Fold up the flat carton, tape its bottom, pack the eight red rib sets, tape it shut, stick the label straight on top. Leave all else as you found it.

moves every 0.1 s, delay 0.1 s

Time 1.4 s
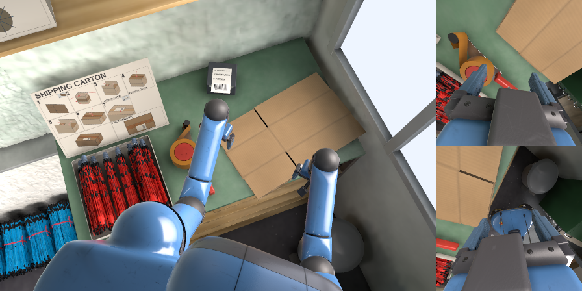C568 R581823341500600500587500451094e570783264 L502822382500600500587500451094e480786309

hold
B502499503
B508496510
B516491520
B522488528
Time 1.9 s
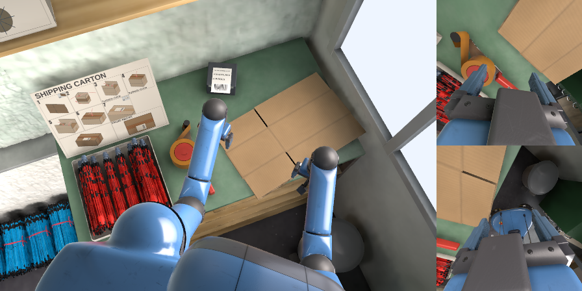C568 R581823344500600500588500453094e571783266 L500822383500600500588500453094e481786309

B527486534
B530484537
B530484538
B527485536
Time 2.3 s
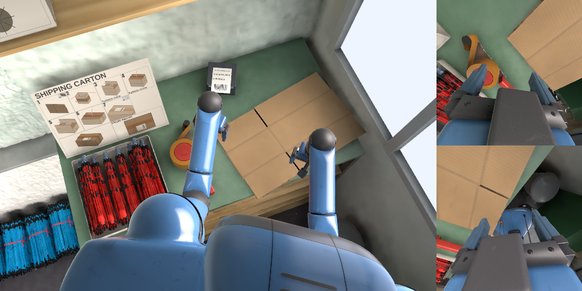C568 R580824359500600500593500463094e578783279 L496822390500600500593500463094e484786313

B523487531
B518490524
B511494515
hold
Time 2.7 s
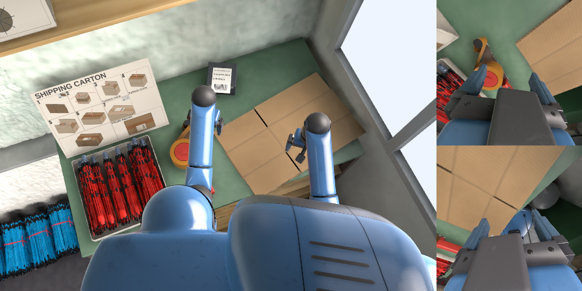C568 R578824371500600500596500471094e583783293 L492823394500600500596500471094e486786317

hold
hold
hold
hold
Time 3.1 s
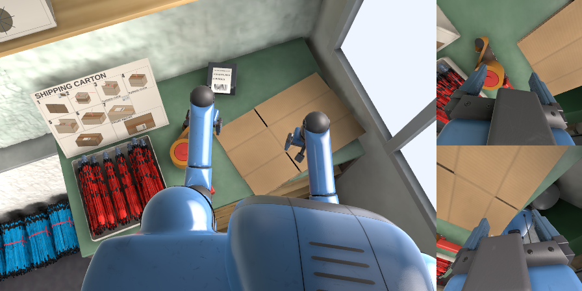C568 R577823371500600500596500472094e584783294 L491822394500600500596500472094e486786317

hold
R503504505500496500500 L509505498500488500486
R505507508500492500500 L516509494501476500500
R506507508501490500500 L518510492501472500500
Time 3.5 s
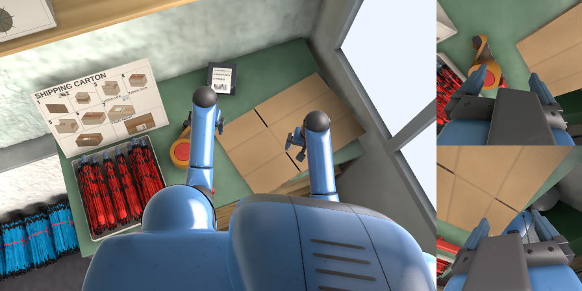C568 R578825373500600500597500476094e584783294 L494824393500600500599500484094e487787317

R506507508501490500500 L519510492500472500500
R506509509500490500500 L519510493500472499500
R506509510501490500500 L519509493500472499500
R506508510501490500500 L519509492500472500500
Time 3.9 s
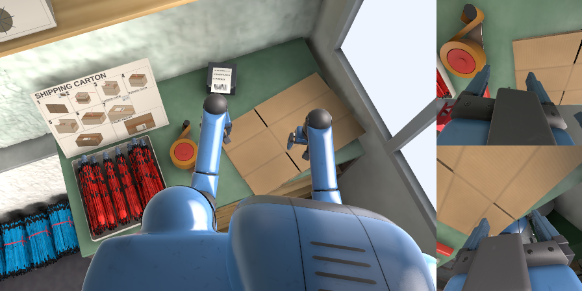C568 R581829377500600500600500491094e585781297 L502828390500600501596500528080e489788313

R506508509501491500500 L518509491500472500500
R506508508501491500500 L518508491500472499500
R506507508500490500500 L518508492500472499500
R505507509501490500500 L518508492500472500500
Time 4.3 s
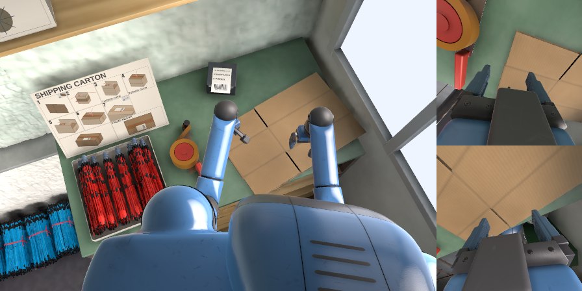C568 R584832381499600501600501506094e586780300 L510832386500600501575500566080e491789310

R505508509501491500500 L519508491500472500500
R506507509501491500500 L519508491500472500500
R506507509501490500500 L518507492500472500500
R506507508501490500500 L518507492500472499500
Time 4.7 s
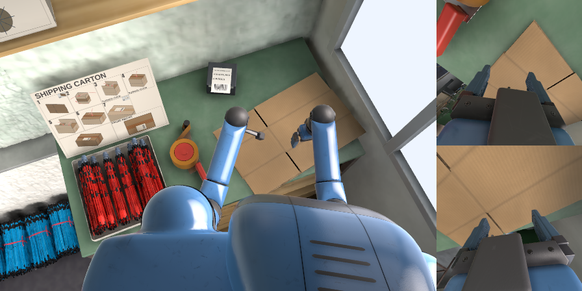C568 R586836385499600502598501521094e587777303 L519836382499600500541500591080e493789308

R506507508501491500500 L519508491500472499500
R506507508501491500500 L518508491500472500500
R506507508501490500500 L518508491500472500500
R506507508501490500500 L518509491500472499500
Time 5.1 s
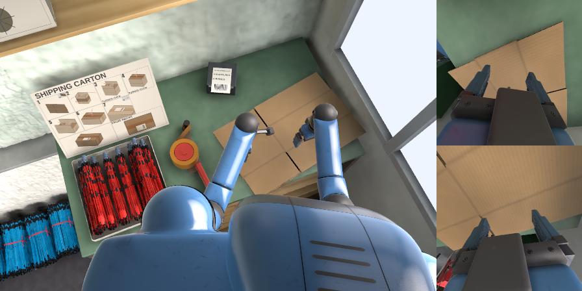C568 R589839388498600503593500536094e588775306 L527840378499600500498500600080e494790306

R506508508501490500500 L518509491500472499500
R506508507501491500500 L518509490500472500500
R505508506501491500500 L517509491500474500500
R503505504 L510506495500484499500
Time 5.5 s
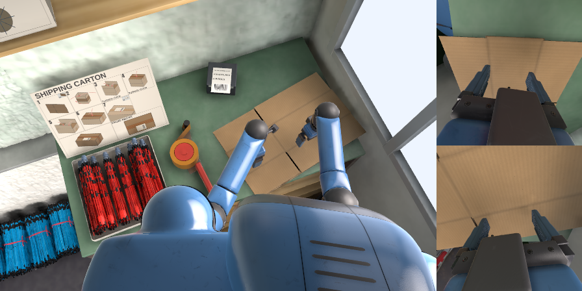C568 R592843392498600504587500549094e590772310 L535844374500600500456500590080e496790304

hold
hold
L500499500500500500500
hold
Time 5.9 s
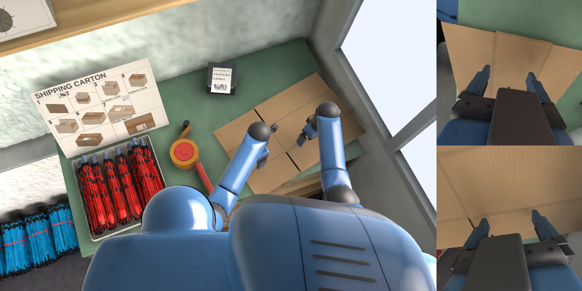C568 R592844393498600504586500552094e590771312 L537845373500600500448500585080e497790304

hold
R500510500500499500500 L500510499
R500518500 L500518499
R499518499500501500500 L499518500
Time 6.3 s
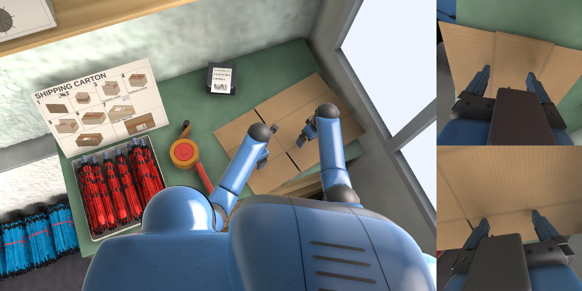C568 R592846393498600504585500552094e590770312 L537847373500600500448500585080e497790304

R498513498500503500500 L497513502500502500500
R494506493500506500500 L491507506500507500500
R490505487500510500500 L484505509500511500500
R487505485500512500500 L481505511500512500500
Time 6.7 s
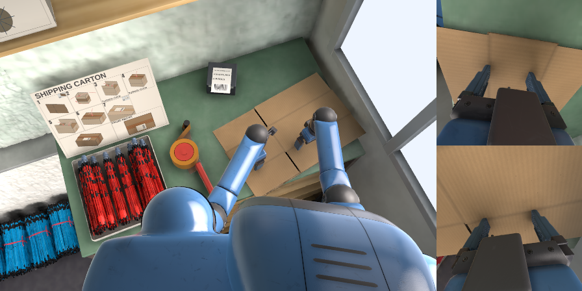C568 R591850391497600505589500546093e590770313 L535852375500600500454500589079e497790305

R486505486500513500500 L480505512499512500500
R486505485499513500500 L481505512499512501500
R487505484499512499500 L483505512499512501500
R487505485499512499500 L484505512499512501500
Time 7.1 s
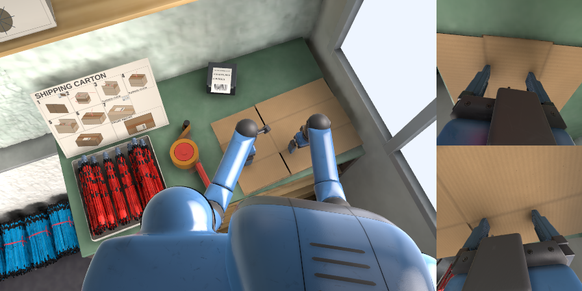C568 R585850385498600505596500528093e587776305 L527852380501600501472500596079e495790306

R487505485499513500500 L485504513499512501500
R486505485499512500500 L486504514499512501500
R486505486499512499500 L487505514500512501500
R486505487499512500500 L487504514500512501500
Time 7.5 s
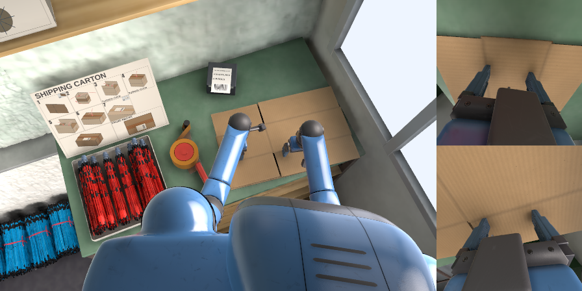C568 R579850380499600506600500509093e585780298 L521852386501600500491500600079e494788310

R486505486499512500500 L489505515499513501500
R485505486499512499500 L489505515499512501500
R486505488499512500500 L491504513500511501500
R491505492499507500500 L494504509500507501500
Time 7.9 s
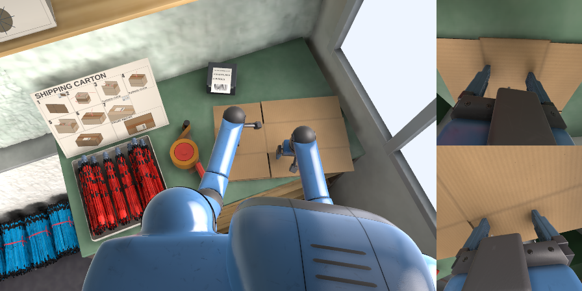C568 R573850375500600506600500490094e582783293 L517852392501600500510500600079e494787315

hold
hold
hold
R497505489498502500500 L497504497500502501500
R495505483498504500500 L496504494500503501500
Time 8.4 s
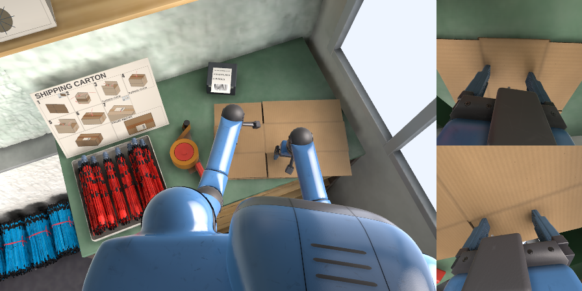C568 R571850374501600507599500487094e582784292 L516852393501600500514500599079e494786317

R496505487 L497504495499502501500
R499505493
hold
R500505497499500500500
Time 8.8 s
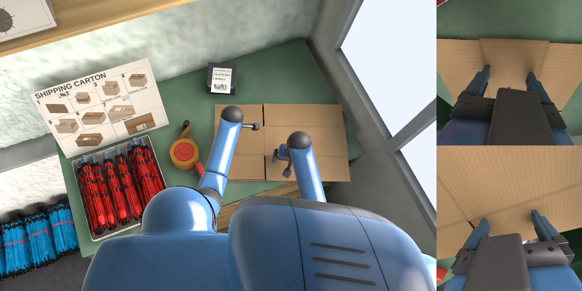C568 R570850370501600506599500483094e582785288 L516852392501600500517499598080e493787315

R502503497 L498503498
R509494500499499501500 L494494499
R520486504499498502500 L489485499499498501500
R534486510499498503500 L485486501500497501500
R545494514499497504500 L480495502500496500500
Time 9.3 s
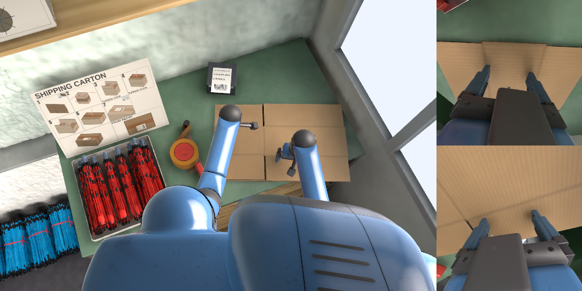C568 R574848371499600505599502485094e583786288 L513849392500600500516500599080e493787315

R550498516499496505500 L478500503500496500500
R550500516499495505500 L477501503500496500500
R550500516499496504500 L477500503500496500500
R550499516499496504500 L477500502500496500500
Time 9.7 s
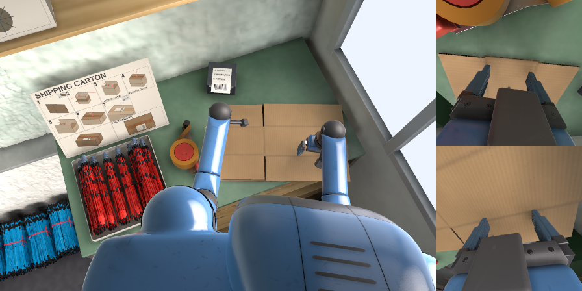C568 R596846377491600503599509491094e592782296 L504847393501600500510500599080e490787314

R549498516499496504500 L477500502500496501500
R547499514499496504500 L479501502500496501500
R532507509 L486508502500497500500
R513514505500499501500 L495515501
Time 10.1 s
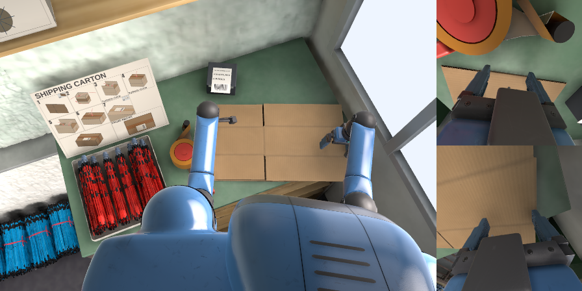C568 R618846384484599501599516497094e604771309 L494848394500600500504500600080e487787315

R496514502 L505514500
R487508500 L513510500
R486495499502500501500 L512505499
R490481500504500502500 L508501499
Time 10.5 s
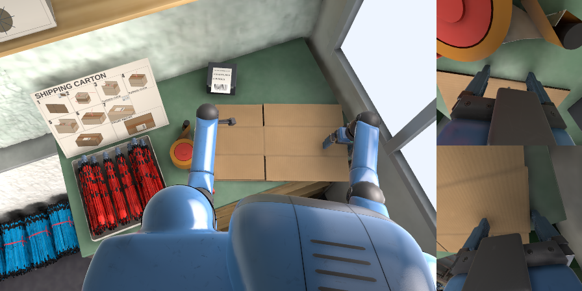C568 R618851385483599500599517498094e606767313 L495854395500600500503500600080e487787315

R490472499505500504500
R490469499506499505500 L508501499
R491469499506499506500 L511501499500500498500
R492469499506499505500 L514500499
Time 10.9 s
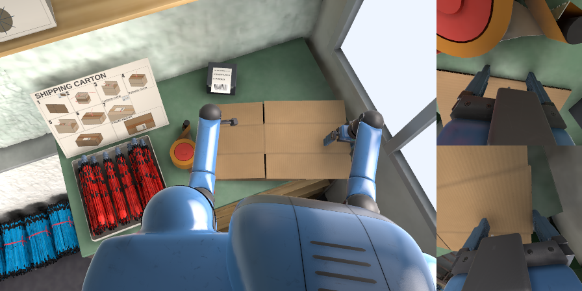C568 R617840385482598508598518499094e604774305 L496854395498600500502500600080e488787316

R492469499506499504500 L515500499500500497500
R490469499506499504500 L515500499500500495500
R487470499507499504500 L516500499500500490500
R484471499507498504500 L517499499500500484500
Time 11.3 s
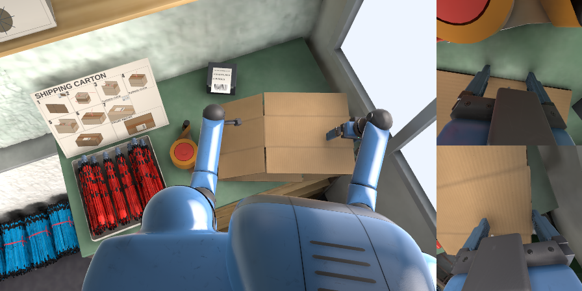C568 R616825385478596517598522501094e603778300 L500854394501600500502500600080e489787316

R480473499506498504500 L518498500500500482500
R478475498507499504500 L518498500500501481500
R475478498507499504500 L518498500500500480500
R473482499506498503500 L519498500500500480500
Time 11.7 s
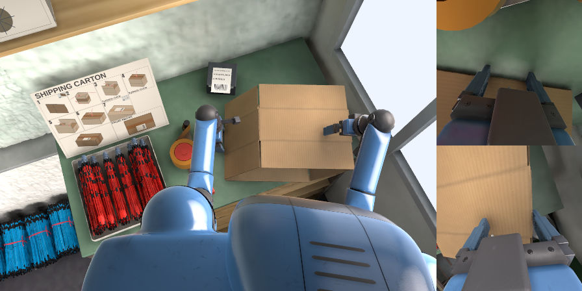C568 R609813385474593528597526504094e601781295 L507853394525597499503500600080e486787315

R471488499504497503500 L518498499500500481500
R470495499502497503500 L515498500500500481500
R467500499500497503500 L511499501500500484500
R468504499499497503500 L507499501500500489500
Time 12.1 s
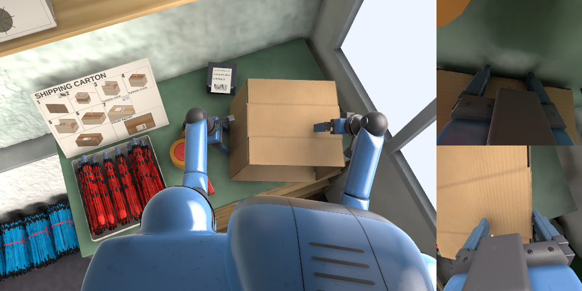C568 R597805385470589534595529507094e597783293 L513852394550587499503500600080e484787316

R479507499 L505500501500500493500
hold
hold
R500508499499499500500
